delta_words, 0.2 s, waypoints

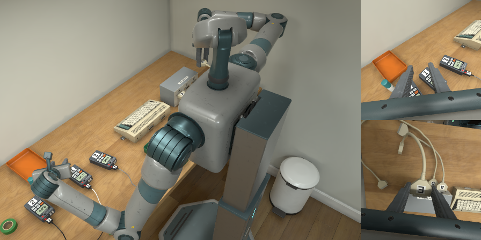R 121 913 1381, 0 100 -1, -63 -1 -77, 53. L -501 990 748, -21 58 79, 96 0 26, 41. Base. Camera 1181, 0 70 71, 100 0 0

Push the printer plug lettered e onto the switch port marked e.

R right 2 down 71 away 2 ccw 1 close 10 L right 0 tipaway 0 B500500500
